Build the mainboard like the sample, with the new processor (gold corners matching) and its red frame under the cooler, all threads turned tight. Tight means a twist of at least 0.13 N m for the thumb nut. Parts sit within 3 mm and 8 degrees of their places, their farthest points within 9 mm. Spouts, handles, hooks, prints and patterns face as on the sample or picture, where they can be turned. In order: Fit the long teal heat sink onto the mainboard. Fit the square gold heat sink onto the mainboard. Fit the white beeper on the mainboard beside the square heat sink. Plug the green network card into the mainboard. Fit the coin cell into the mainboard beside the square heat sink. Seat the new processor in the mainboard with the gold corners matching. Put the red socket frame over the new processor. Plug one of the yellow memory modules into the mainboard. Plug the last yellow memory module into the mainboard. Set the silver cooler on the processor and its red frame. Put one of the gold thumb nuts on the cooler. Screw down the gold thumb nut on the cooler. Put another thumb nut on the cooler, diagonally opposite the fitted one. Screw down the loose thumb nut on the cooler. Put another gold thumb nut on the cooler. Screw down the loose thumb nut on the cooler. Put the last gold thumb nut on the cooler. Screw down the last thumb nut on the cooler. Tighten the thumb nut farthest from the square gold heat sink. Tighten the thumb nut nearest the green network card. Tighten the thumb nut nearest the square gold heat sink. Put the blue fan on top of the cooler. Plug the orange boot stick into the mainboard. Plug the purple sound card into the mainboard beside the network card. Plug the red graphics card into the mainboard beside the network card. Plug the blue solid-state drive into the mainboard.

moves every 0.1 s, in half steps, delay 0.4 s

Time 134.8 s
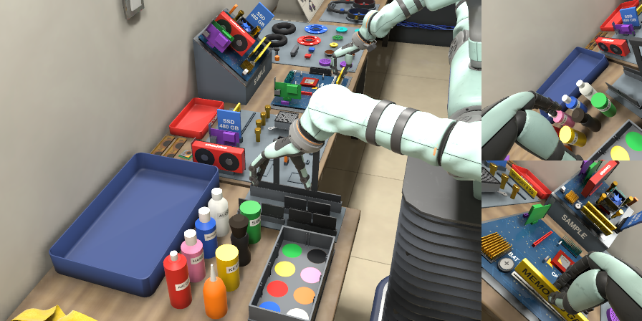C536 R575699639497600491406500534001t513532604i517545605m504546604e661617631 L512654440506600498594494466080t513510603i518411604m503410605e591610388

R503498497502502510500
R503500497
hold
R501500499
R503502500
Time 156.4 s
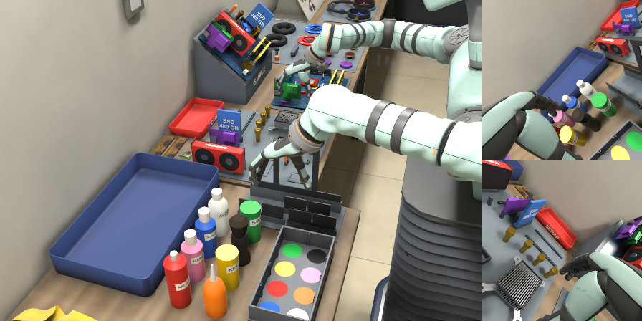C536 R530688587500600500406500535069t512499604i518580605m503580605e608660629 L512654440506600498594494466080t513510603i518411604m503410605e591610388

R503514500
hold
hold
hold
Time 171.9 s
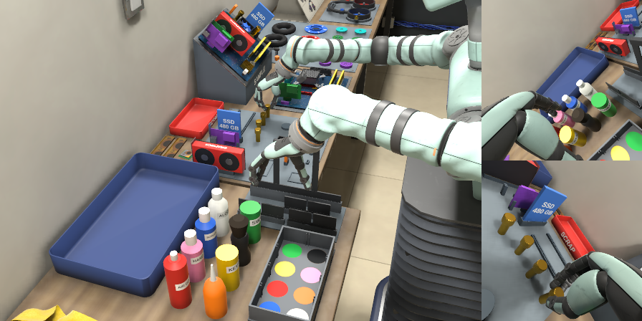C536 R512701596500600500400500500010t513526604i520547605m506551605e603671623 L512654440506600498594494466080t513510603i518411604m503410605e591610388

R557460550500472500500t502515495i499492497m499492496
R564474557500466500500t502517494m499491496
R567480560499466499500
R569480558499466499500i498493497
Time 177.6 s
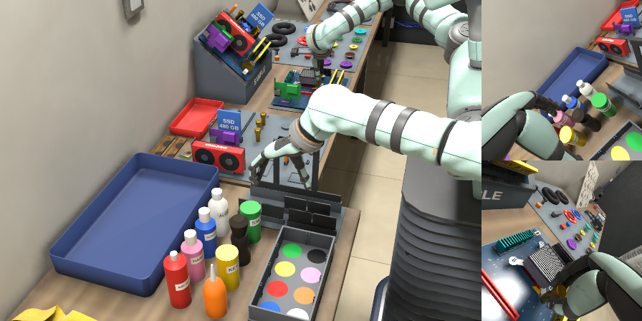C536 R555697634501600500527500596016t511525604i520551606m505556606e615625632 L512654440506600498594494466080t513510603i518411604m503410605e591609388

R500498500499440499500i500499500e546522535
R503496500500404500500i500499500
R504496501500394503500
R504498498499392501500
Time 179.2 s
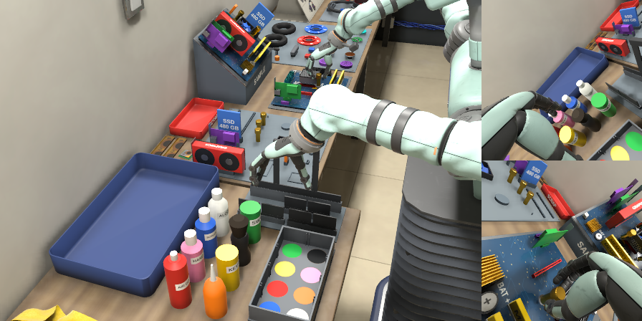C536 R556697634501600500400501497022t513522604i520556605m505556605e646622636 L512654440506600498594494466080t513510603i518411604m503410605e591609388

R501496496500556500500t500502499i500499499m500498499
R503496497501588501500t500510497i499497498m500494498
R503496497501584501500t501515495i499494497m500491496
R500496497500578500500t501515495i498493497m499490496
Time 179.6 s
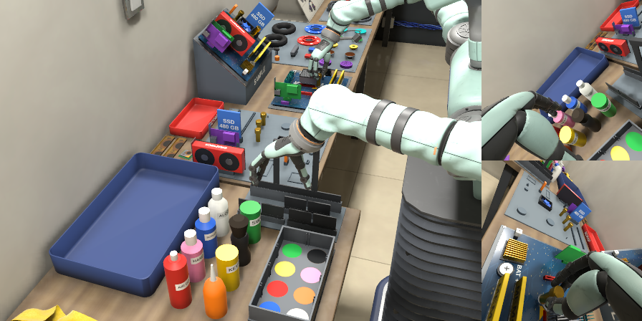C536 R556697635501600500422501437013t513525604i520551606m505552606e639627637 L512654441506600498594494466080t513510603i518411604m503410605e591609388

R499496499499578501500t502513496
R500496497500578503500
R500496500501586501500i499495498
R500494500500598500500e450494499
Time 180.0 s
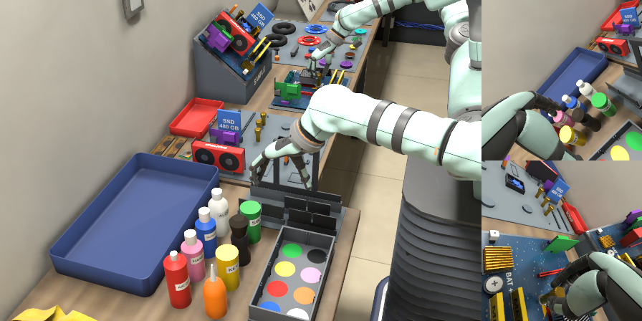C536 R556697634501600500401501483011t512527604i520549605m506552606e646625637 L513654440505600498594494466080t513510603i518411604m503410605e591609388

R500494500500606500500
R501496501503608500500e413486490
R501496501503608500500
R501496501501608499500
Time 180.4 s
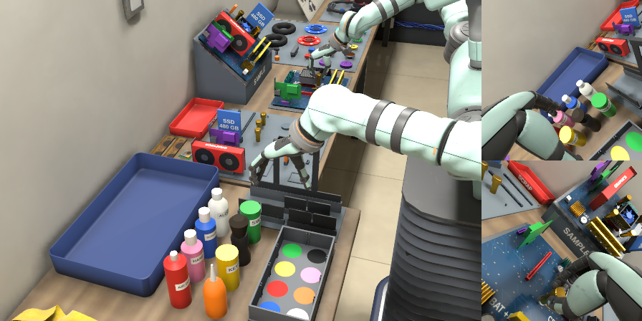C536 R556697634501600500409501542010t512527604i519548604m505551605e645624636 L512654440506600498594494466080t513510603i518411604m503410605e591609388

R503494500501598499500t501507498i500497499m500495498e406484468
R503494500501576499500t500501500i500499500m500499500
R504496498500560497500t500499500i500501500m500501500
R504498496498554496500t500499500i500502500m500502500e435454450
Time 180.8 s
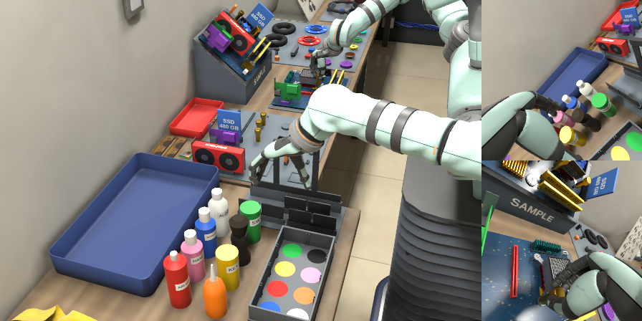C536 R556697635499600499468500595010t513527604i519548604m504551605e628621634 L512654440506600498594494466080t513510603i518411604m503410605e591609388

R504496498500526500500t500498500i500502500m500502500e447442448
R503492500501466501500t500497500i499502500m500502500e516490503
R503496497500414500500t500497500i499503500m500502500e569528545
R504498501500396500500t500499500m500502499
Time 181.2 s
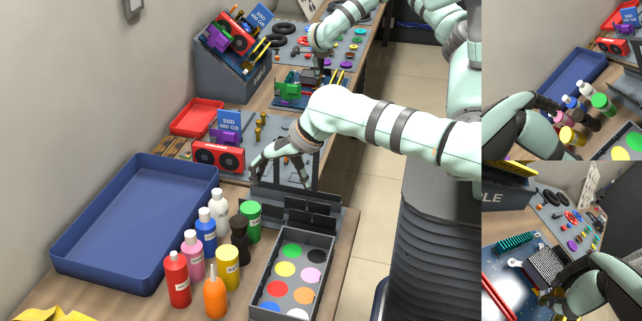C536 R556697635500600500528500596012t513526604i520549605m505553606e614618629 L512654440506600498594494466080t513510603i518411604m503410605e591610388

R504498501500392500500i500501499m500501499
R501498499500392500500i500501500m500502500
R501496499499392501500t500499500i501502500m500501500
R503496497499392501500i501502501m501501500
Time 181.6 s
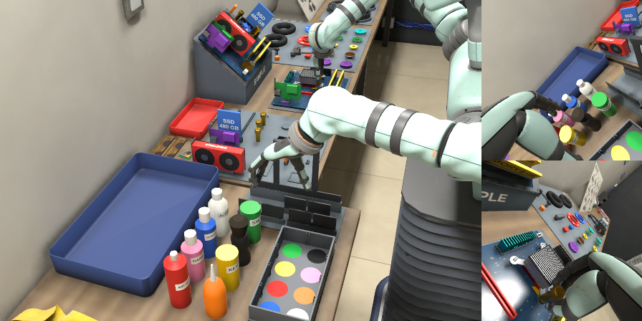C536 R556696634500600500509500600018t512524604i520553605m505555606e616614628 L512655440506600498594494466080t513510603i518411604m503410605e591609388

R504496498499396501500i501502501
R503496500499408501500e534504501
R501496501499418501500t500499501i500501500
R501496501499422501500t500504501i500494500m500495500
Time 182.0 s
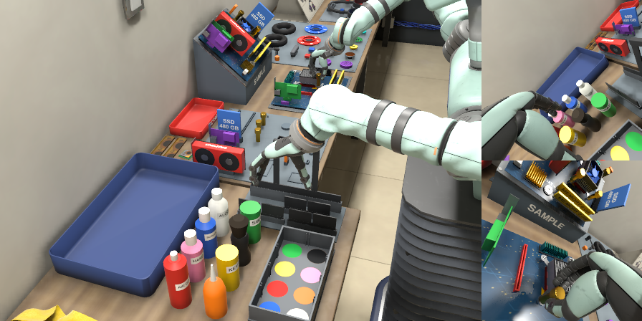C536 R556697634501600500434501575020t512523604i519555605m505557606e636620635 L512654440506600498594494466080t513510603i518411604m503410605e591609388

R503496503501424501500e496524507
R501498501501422501500t500506500m500495500
R503498500499412501500t500502500i500494500m500494500
R503496497499404501500i500494500
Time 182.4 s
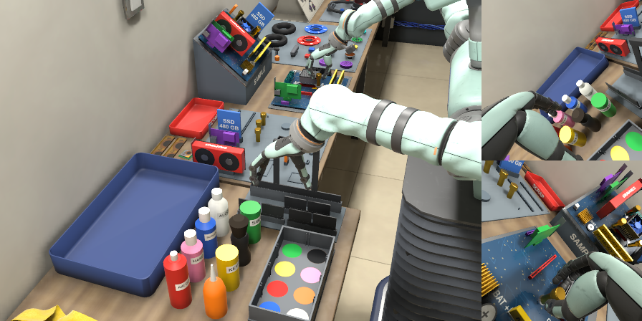C536 R556697634501600500401501514022t512522604i520557606m505558605e646621636 L512654440506600498594494466080t513510603i518411604m503410605e591609388

R501496496499458501500t500506498i499498499m500498499
R500496497500544500500t501513496i498496498m500496497
R503496497500584500500t501519493i498495497m500495496
R503496497500584503500t502519493i498493497m499493496
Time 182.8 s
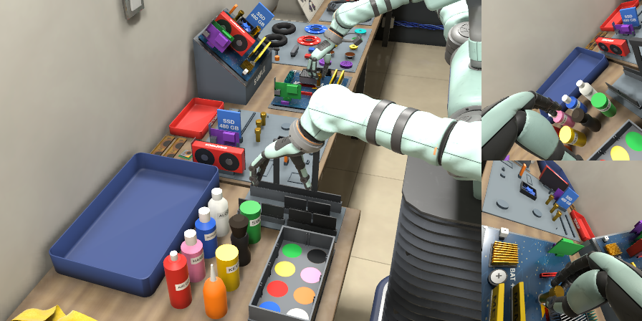C536 R556697635501600501411501455013t513526605i521551606m505552606e643626637 L512654440506600498594494466080t513510603i518411604m503410605e591609388

R500496497500578500500t502517494
R498496496500578500500m499491497
R498494496500580500500
R499494499501584501500
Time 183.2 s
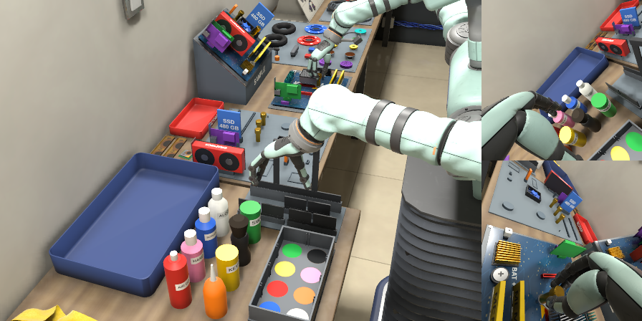C536 R556697635501600500406501465011t512527604i520549605m506552605e645626637 L512654440506600498594494466080t513510603i518411604m503410605e591609388

R499494499501594501500e456490498
R500494500501604501500
R499494501501608501500
R499494501503608500500e403488483
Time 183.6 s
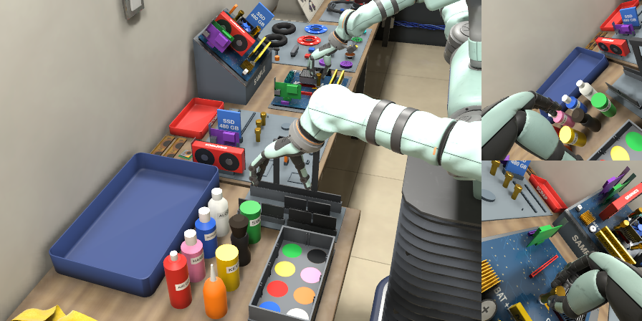C536 R556697634501600499403502524010t512528604i519549605m505552605e646624636 L512654440506600498594494466080t513510603i518411604m503410605e591609388

R501494501501608499500
R501494501501602499500t502511497i499495499m500494498
R501494501503580497500t500503500i500499500m500499500
R503494500503560497500t500499500i500501500m500501500e442484472
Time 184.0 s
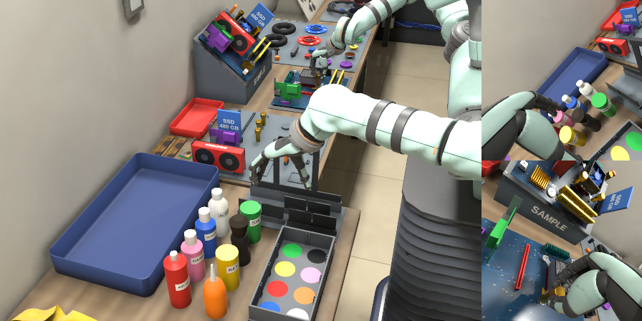C536 R556697635500600499446501584010t512528604i519549605m505552605e635622636 L512654440506600498594494466080t513510603i518411604m503410605e591609388

R504498496500552497500t500499500i500502500m500502500e436458454
R504498498499548499500t500499499i500502499m500502499e428436434
R501494501500530500500t500497500i500502500m500502500
Rt501496500i499505500m500504500
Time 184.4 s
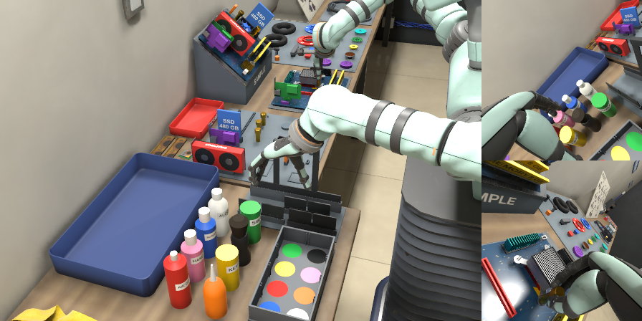C536 R556697635499600500515500599011t512527605i520549605m505552606e617619631 L512655440506600498594494466080t513510603i518411604m503410605e591609388

Ri500505500m500503500
hold
Rm501500500
hold
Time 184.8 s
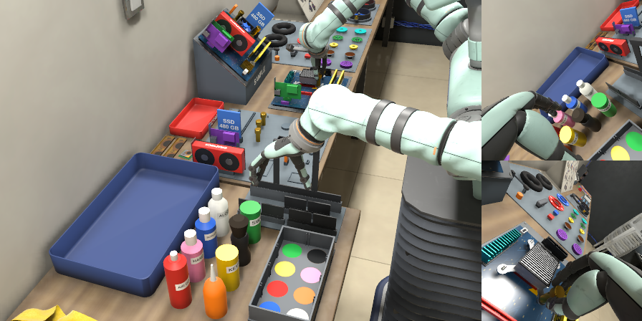C536 R555697635500600500546500589016t512525604i520552605m505555605e606610621 L512654440506600498594494466080t513510603i518411604m503410605e591609388

hold
hold
hold
R503500500500454500500e536522532
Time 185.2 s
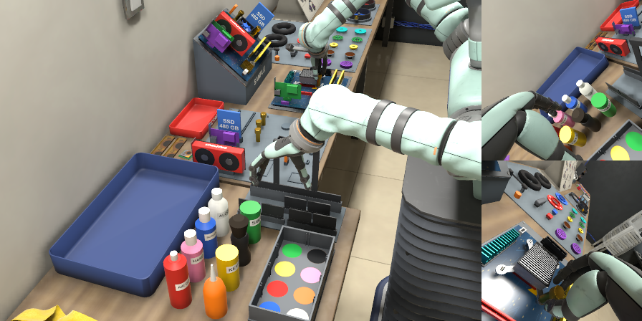C536 R556697635500600500547500588023t512522604i520557605m505558605e605610621 L512654440506600498594494466080t513510603i518411604m503410605e591609388

R503498500500410500500e577536558
R504496501501394501500
R503496500500392503500
R503496497499392501500
